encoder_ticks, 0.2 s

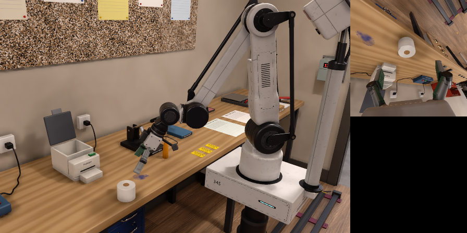R joints 44 10 149 0 60 0, 402 -360 158, 36 -35 -86, 70 71 0, 126. Torso joints 293. Base. Camera 1157 442 751, -73 -59 -33, -64 77 4
2549,2167,3746,2047,2728,2053,126,293,0,0,2048

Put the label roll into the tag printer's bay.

2549,2176,3758,2047,2728,2053,126,270,0,0,2048
